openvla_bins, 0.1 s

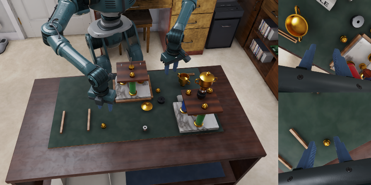R -156 67 1012, 1 61 79, 96 22 -17, 41. L 163 -114 1142, 0 65 76, -88 36 -31, 39. Base. Camera 925, -1 -66 -76

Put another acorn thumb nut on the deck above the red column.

125 139 131 125 123 124 94 121 136 131 128 110 106 90 128 128 128
